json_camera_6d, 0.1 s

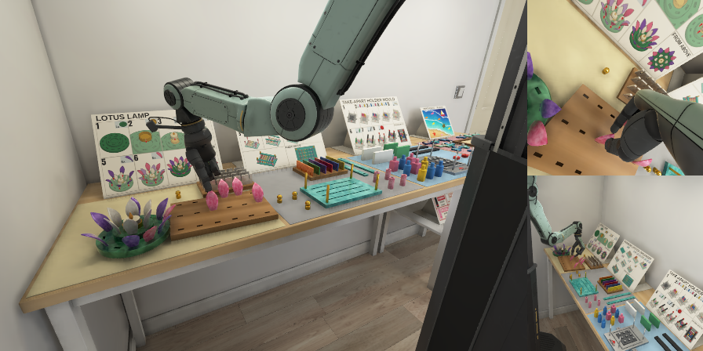R -161 32 712, 37 91 -16, -13 23 96, 4, tips 20 40 149, 21 73 151, 8 52 90, -14 49 80. Base. Camera 357, -2 -93 -36
{"arm": {"position": [-0.161, 0.032, 0.712], "rotation": [-0.918, 0.339, -0.206, -0.133, 0.228, 0.965], "gripper": 0.004, "thumb": [0.020, 0.040, 0.149], "index": [0.021, 0.073, 0.151], "middle": [0.008, 0.052, 0.090], "ring": [-0.014, 0.049, 0.080]}, "base": [0.000, 0.000, 0.000]}

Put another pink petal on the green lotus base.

{"arm": {"position": [-0.157, 0.044, 0.709], "rotation": [-0.919, 0.338, -0.205, -0.132, 0.228, 0.965], "gripper": 0.004, "thumb": [0.020, 0.040, 0.149], "index": [0.021, 0.073, 0.151], "middle": [0.008, 0.052, 0.090], "ring": [-0.014, 0.049, 0.079]}, "base": [0.000, 0.000, 0.000]}
